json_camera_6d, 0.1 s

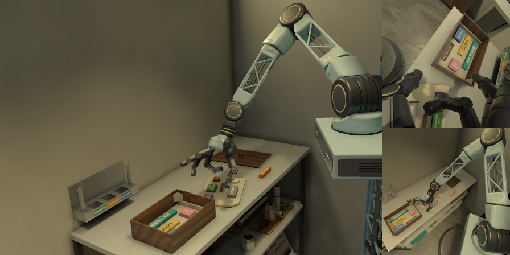R 81 200 1582, -34 93 -15, -94 -33 5, 118, tips 0 -69 176, 30 124 158, 0 73 178, -30 -25 119. Camera 838, -6 -95 -31
{"arm": {"position": [0.081, 0.200, 1.582], "rotation": [0.002, -0.154, -0.988, -0.941, -0.333, 0.051], "gripper": 0.118, "thumb": [0.000, -0.069, 0.176], "index": [0.030, 0.124, 0.158], "middle": [0.000, 0.073, 0.178], "ring": [-0.030, -0.025, 0.119]}}

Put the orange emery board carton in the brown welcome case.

{"arm": {"position": [0.117, 0.185, 1.621], "rotation": [-0.239, -0.163, -0.957, -0.884, -0.370, 0.284], "gripper": 0.118, "thumb": [0.000, -0.068, 0.176], "index": [0.030, 0.126, 0.156], "middle": [0.000, 0.072, 0.178], "ring": [-0.030, -0.025, 0.120]}}
